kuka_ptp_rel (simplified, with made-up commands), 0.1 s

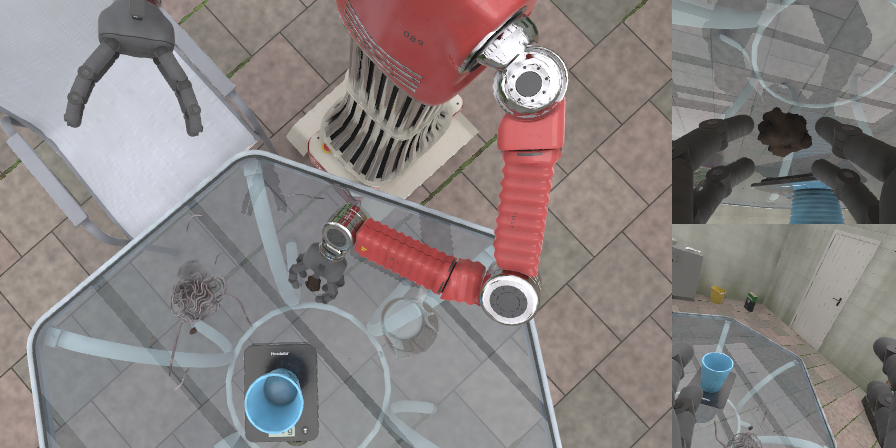R joints 61 31 -20 131 57 -70 87, 518 -70 542, 68 72 -11, 69 -59 42, 126, tips 18 -74 147, 18 74 147, -18 74 147, -18 -74 147. L joints 60 49 -89 115 19 -77 5, 531 245 26, 59 17 -79, -28 96 0, 44, tips 18 30 146, 18 -30 146, -18 -30 146, -18 30 147. Torso joints 395. Camera 445 248 1164, -5 -6 -100, -74 67 -1

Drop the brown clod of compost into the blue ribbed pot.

L: PTP_REL {A1 -0.12, A2 -0.03, A3 -0.04, A4 -0.22, A5 -0.12, A6 0.21, A7 0.02}
L: GRIP(33.6)
L: SET_thumb({thumb_x 0.0, thumb_y -3.4, thumb_z 0.0})
L: SET_index({index_x 0.0, index_y 4.3, index_z -0.3})
L: SET_middle({middle_x 0.0, middle_y 4.7, middle_z -1.0})
L: SET_ring({ring_x 0.0, ring_y -4.1, ring_z 0.0})
